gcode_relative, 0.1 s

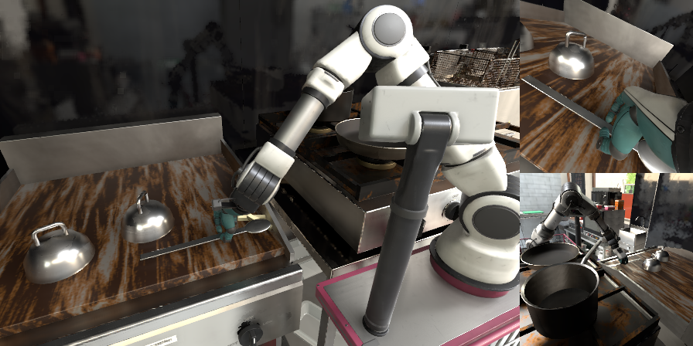R 568 422 9, -4 19 -98, 100 9 -2, 6, tips 19 31 108, 18 59 107, 7 45 63, -10 43 56. Camera -6 533 497, 83 -32 -46, -36 -93 -1

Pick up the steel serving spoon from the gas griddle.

G91 G1 X0.2 Y-0.8 Z-0.1 A-0.1 B0.1 C0.1 S0.0
